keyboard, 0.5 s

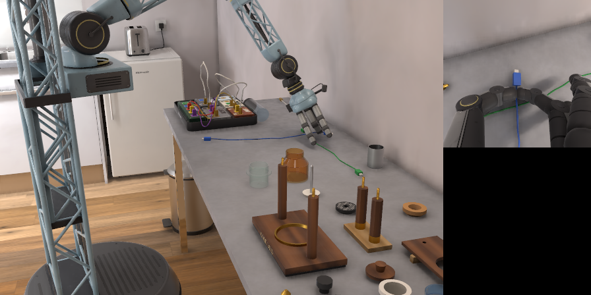R 352 571 1750, 48 86 -17, -17 -9 -98, 0, tips 0 -12 159, 30 108 170, 0 7 162, -30 109 168. Base. Camera 599, -1 33 94, 100 3 0

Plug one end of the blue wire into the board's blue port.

> r24 thumb 0 -2 1 index 0 -5 3 middle 0 3 2 ring 0 -8 5
